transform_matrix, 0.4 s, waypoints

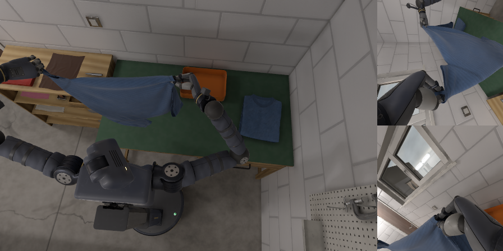R 440 -203 1547, 16 97 -18, 99 -17 1, 0, tips 11 45 122, 21 46 124, 3 51 127, -13 47 122, -27 49 110. L 436 341 1579, 73 15 -67, -18 98 2, 0, tips 16 -43 124, 22 -53 127, 4 -47 125, -13 -47 121, -27 -49 110. Base. Camera -73 -303 2361, 36 2 -93, 7 -100 0
right matrix: 0.024 0.986 0.164 0.440 0.178 -0.166 0.970 -0.203 0.984 0.006 -0.179 1.547; gripper: 0.000; thumb: 0.011 0.045 0.122; index: 0.021 0.046 0.124; middle: 0.003 0.051 0.127; ring: -0.013 0.047 0.122; little: -0.027 0.049 0.110
left matrix: -0.659 -0.178 0.731 0.436 -0.105 0.984 0.145 0.341 -0.745 0.019 -0.667 1.579; gripper: 0.000; thumb: 0.016 -0.043 0.124; index: 0.022 -0.053 0.127; middle: 0.004 -0.047 0.125; ring: -0.013 -0.047 0.121; little: -0.027 -0.049 0.110
base: 0.000 0.000 0.000

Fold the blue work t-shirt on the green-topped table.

right matrix: 0.030 0.985 0.171 0.439 0.172 -0.173 0.970 -0.207 0.985 0.000 -0.175 1.561; thumb: 0.021 0.082 0.098; index: 0.017 0.023 0.111; middle: 0.006 0.034 0.118
left matrix: -0.702 -0.089 0.706 0.434 -0.060 0.996 0.065 0.341 -0.709 0.004 -0.705 1.573; thumb: 0.022 -0.083 0.097; index: 0.018 -0.023 0.111; middle: 0.006 -0.034 0.117
base: 0.000 0.000 -0.001
